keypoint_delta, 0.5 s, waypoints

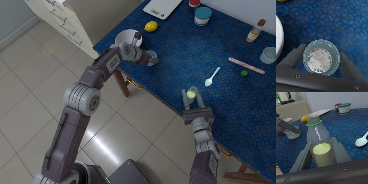R 148 717 310, -10 17 98, 99 0 10, 43. L -26 740 537, 43 79 44, 72 -1 -70, 76. Camera 774, -11 91 41, 99 12 0

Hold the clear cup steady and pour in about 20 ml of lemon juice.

R500500500504500501495500500 L506487477501501483523501491
